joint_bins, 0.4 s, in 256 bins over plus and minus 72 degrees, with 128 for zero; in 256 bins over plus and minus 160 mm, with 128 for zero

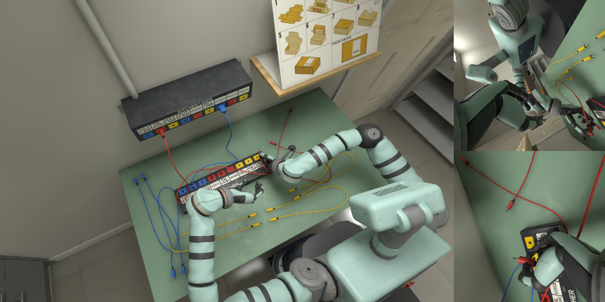R joints 126 26 -91 94 -144 81 55, 605 125 921, 91 40 -13, -5 -21 -98, 3, tips 14 26 90, 16 46 92, 5 38 53. L joints 78 111 -40 107 -32 88 15, 455 252 1076, 56 -66 -50, 77 64 0, 23, tips 12 -21 105, 18 -57 105, 3 -57 105. Torso joints 105. Base. Camera 249 417 1806, 43 -18 -88, -43 -90 -3

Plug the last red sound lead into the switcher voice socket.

114 120 150 124 118 126 171 0 129 130 127 129 127 126 128 128 128 128 128 128 128 128 128 128 72 128 128 128 128 128 128 128 128 128 128 128 128 128
